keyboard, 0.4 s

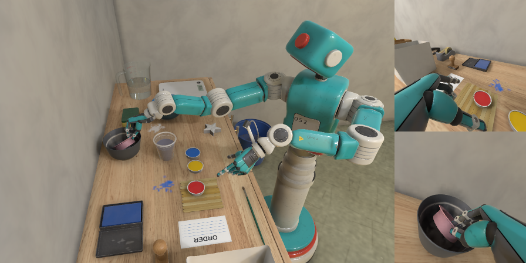R -224 548 698, -29 88 -38, -94 -19 28, 0, tips 10 27 81, 15 35 83, 4 35 82, -7 28 37, -14 27 34. L 71 510 521, -68 66 33, 44 0 90, 46, tips 10 8 81, 10 -69 82, 4 -29 49, -6 -27 43, -14 -25 39. Camera 618, 0 60 80, 100 1 0

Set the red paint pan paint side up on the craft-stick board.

R> a1 f5 thumb -5 -30 18 index 5 22 12 middle 1 16 10 L> d1 r1 x1
